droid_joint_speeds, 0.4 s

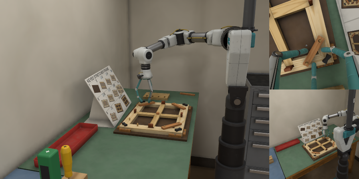R joints 91 39 -104 92 -89 76 -81, 521 -121 60, -3 2 -100, 69 -72 -3, 47, tips 0 -28 199, 28 15 201, -27 15 200. Torso joints 418. Base. Camera 163 1333 556, 28 -92 -27, -96 -28 -2

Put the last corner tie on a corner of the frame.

[0.08, 0.51, -0.01, 0.44, -0.06, 0.05, 0.35, 0.75, 0.000, 0.000, 0.000, -0.004, -0.001, -0.002, 0.002, -0.002, 0.000, 0.000, 0.000, 0.000, 0.000]
